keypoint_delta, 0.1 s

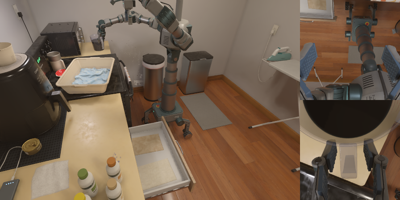R -541 607 1812, -30 88 37, 76 -1 65, 42. L -137 263 1148, 0 100 0, -28 0 96, 96. Base. Camera 1170, 1 62 78, 100 -1 0

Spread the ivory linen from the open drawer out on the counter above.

R501498498501501500501501500 L500500500 B500500500
